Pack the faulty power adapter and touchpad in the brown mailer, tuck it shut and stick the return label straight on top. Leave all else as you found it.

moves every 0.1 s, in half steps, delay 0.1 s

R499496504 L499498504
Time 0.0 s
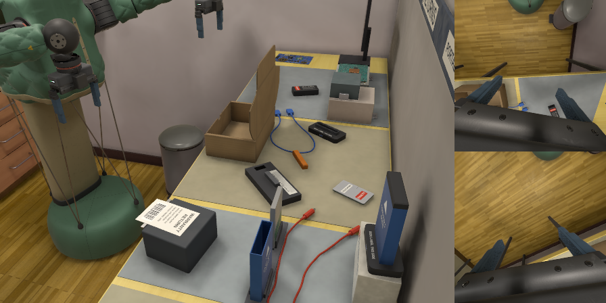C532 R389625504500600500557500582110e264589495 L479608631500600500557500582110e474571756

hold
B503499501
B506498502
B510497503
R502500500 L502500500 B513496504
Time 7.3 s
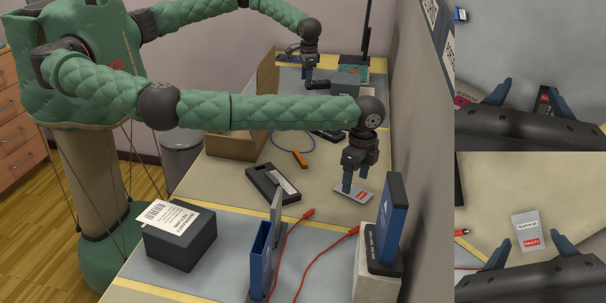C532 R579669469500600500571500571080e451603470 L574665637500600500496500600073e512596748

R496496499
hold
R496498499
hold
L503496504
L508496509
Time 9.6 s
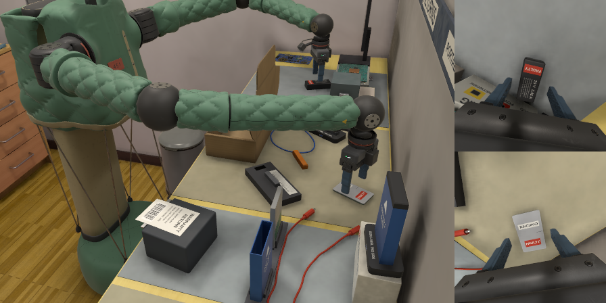C532 R578670469500600500571500571080e450604470 L589666652500600500493500600073e510598752

R496518499 L496526499
R496520499 L498528498
R496518501 L498526498
R496514501 L498520500
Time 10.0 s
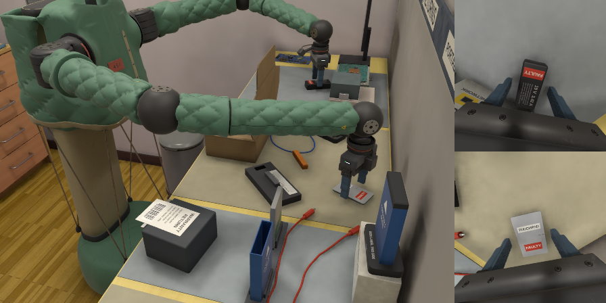C532 R578674469500600500571500571080e450606469 L589672651500600500493500600073e511600751

R496510501 L496516501
R496506499 L496508501
L498502498
hold
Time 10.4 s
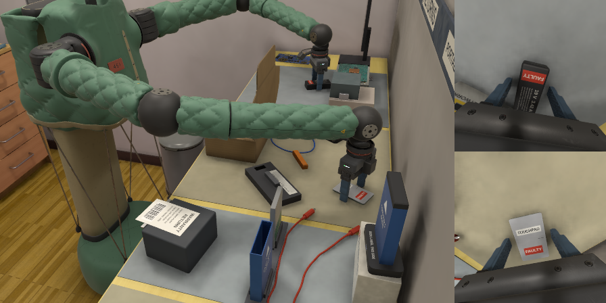C532 R578676469500600500571500571080e450607469 L589675652500600500493500600073e511601752

hold
R498496498500500500492 L498494498500500500492
hold
L496496499500500500492
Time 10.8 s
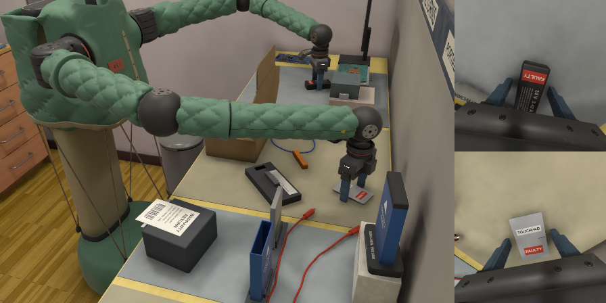C532 R578676469500600500571500571079e451607470 L589675651500600500493500600065e511601751

L496496501500500500492
R496498501500500500492
L498496498500500500492
R496496501500500500492
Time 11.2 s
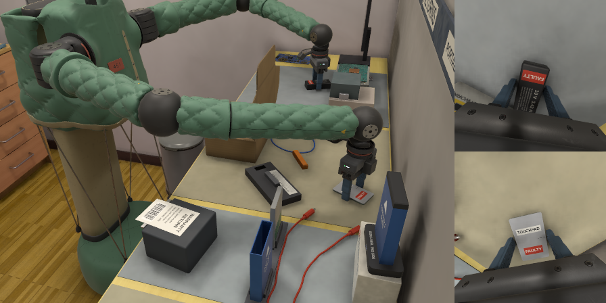C532 R578676469500600500571500571064e451608470 L589675652500600500493500600049e511601751

L498496498500500500492
R496496499500500500492
L498496500500500500492
R496496499500500500492
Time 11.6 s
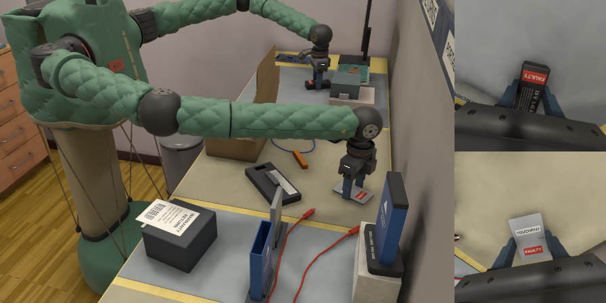C532 R578676469499600500571501571057e451607470 L589675652500600500493500600046e511601751

R498492500 L498490498
R498484500 L496482499
R496468501 L496466499
R494452499 L496448499e508484486
R488438492500498498500e513480514 L490434492500504500500e511480482
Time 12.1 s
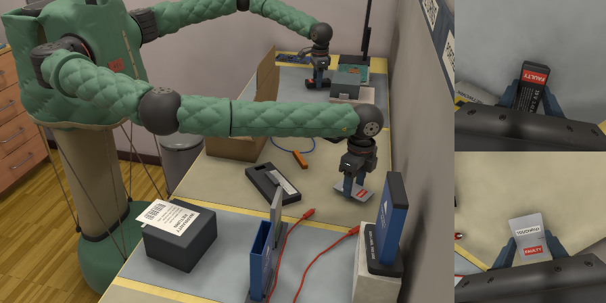C532 R578672469499600500571501571057e450605469 L589671651500600500493500600046e510599752

R479428483500492500500e505474507 L482426479500508500500e511476480
R464428470500484500500e493476493 L466432459502514500500
R448440458500476500500e478486478 L453442443502520500500
R440452448502474500500e464488470 L448456434500524500500
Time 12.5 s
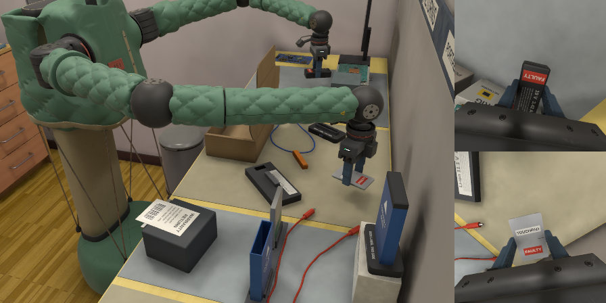C532 R572657463500600499563501578057e444598463 L583657644500600500503500600046e511594749

R438462448502474500500 L448464434500524500500
R453472462500478500500 L459474450500520500500
R467480475500486500500 L472482466500514500500
R484490491500492502500 L487490486
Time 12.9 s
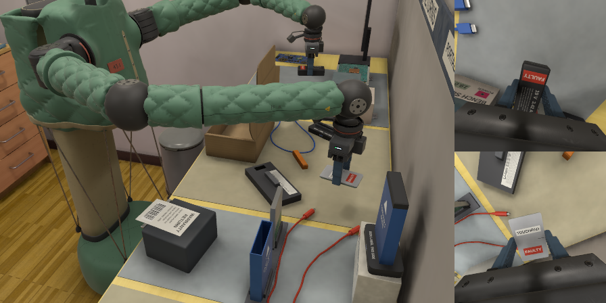C532 R563652455500600500550500586057e435595456 L575652634500600501517499599046e514592746

R493494495 L495496497
hold
hold
hold
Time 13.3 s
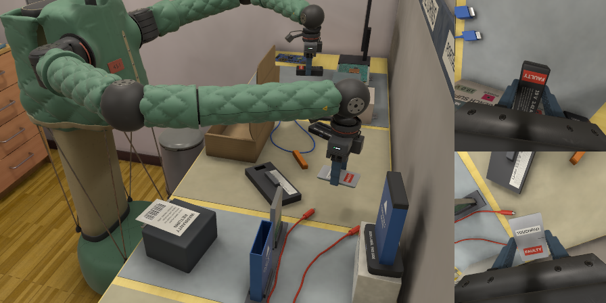C532 R562652455499600500549500587057e434595455 L575652633500600500517500598046e514592745

hold
hold
L498494500
hold
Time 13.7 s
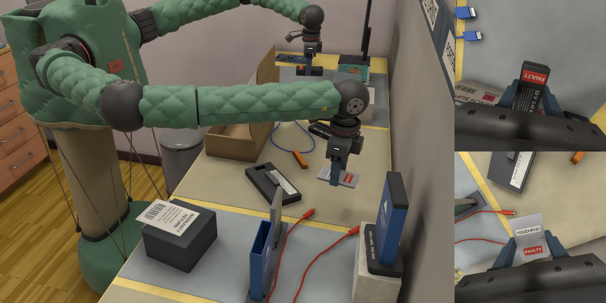C532 R562652454500600500549500587057e434595455 L574652633500600500517500598046e514592745

hold
hold
hold
B493499500
B480496500
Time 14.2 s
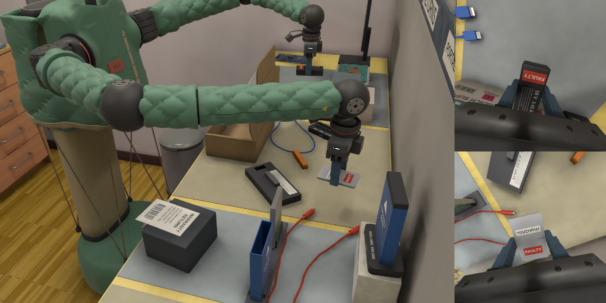C532 R562652455500600500549500587057e433595456 L575652633500600500517500598046e513592745

B464493500
B452491499
B443491498
B439492497
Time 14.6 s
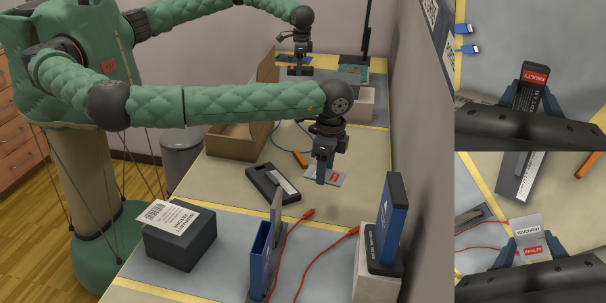C532 R547652458499600500549500587057e414594458 L559652637500600500517500599046e494591751

B442491498
B453491500
B464492502
B481496501
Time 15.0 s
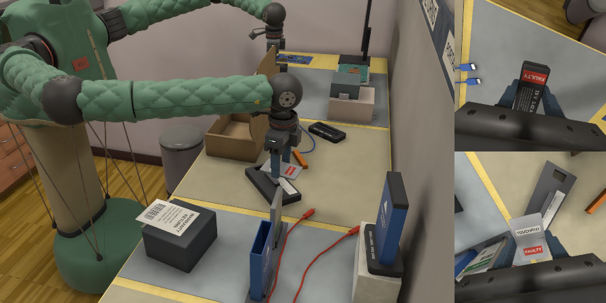C532 R524651464500600500549500587057e396596466 L537651642501600500518500598046e476592754

hold
hold
hold
hold
